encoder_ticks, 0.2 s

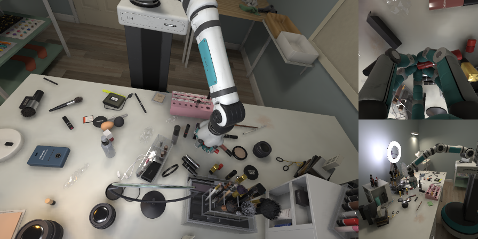R joints -29 71 55 4 63 42, 637 332 73, -15 -2 -99, 95 -26 -14, 14, tips 0 -14 143, 15 -10 145, 7 16 145, -8 10 143, -10 -4 142. Torso joints 720. Base. Camera 974 160 661, -60 9 -80, -4 99 14
1723,2854,2668,2092,2761,2524,14,0,-14,143,15,-10,145,7,16,145,-8,10,143,-10,-4,142,720,0,0,2048

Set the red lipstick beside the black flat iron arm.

1677,2837,2693,2140,2760,2432,0,0,-12,142,8,-2,140,5,7,141,-4,7,141,-8,-3,141,720,0,0,2048
